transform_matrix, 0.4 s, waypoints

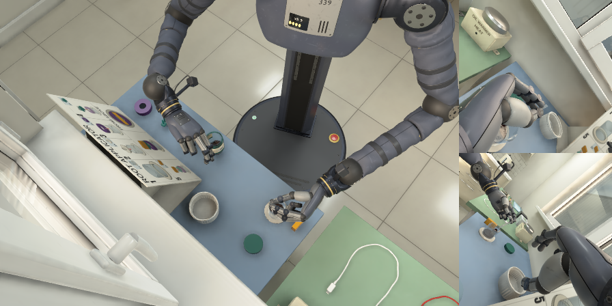R 430 -201 171, 44 37 -82, 37 76 54, 60, tips 15 9 125, 23 85 126, 7 84 125, -10 40 66, -21 39 60. L 496 33 126, 20 -97 -11, -96 -21 17, 0, tips 15 -41 124, 24 -53 126, 6 -53 125, -10 -43 56, -22 -42 51. Base. Camera 809 60 1144, -38 -17 -91, -31 95 -5
right matrix: -0.818 0.374 0.437 0.430 0.541 0.757 0.366 -0.201 -0.194 0.536 -0.822 0.171; gripper: 0.060; thumb: 0.015 0.009 0.125; index: 0.023 0.085 0.126; middle: 0.007 0.084 0.125; ring: -0.010 0.040 0.066; little: -0.021 0.039 0.060
left matrix: 0.192 -0.962 0.196 0.496 -0.074 -0.213 -0.974 0.033 0.979 0.173 -0.112 0.126; gripper: 0.000; thumb: 0.015 -0.041 0.124; index: 0.024 -0.053 0.126; middle: 0.006 -0.053 0.125; ring: -0.010 -0.043 0.056; little: -0.022 -0.042 0.051
base: 0.000 0.000 0.000

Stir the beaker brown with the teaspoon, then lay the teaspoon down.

right matrix: -0.818 0.373 0.438 0.430 0.541 0.757 0.366 -0.201 -0.195 0.537 -0.821 0.172; gripper: 0.061; index: 0.024 0.085 0.126; middle: 0.006 0.085 0.125
left matrix: 0.193 -0.962 0.196 0.475 -0.075 -0.213 -0.974 0.033 0.978 0.173 -0.113 0.126; thumb: 0.017 -0.054 0.119; index: 0.022 -0.047 0.124; middle: 0.006 -0.045 0.121; ring: -0.011 -0.042 0.056; little: -0.021 -0.041 0.051
base: 0.000 0.000 0.001
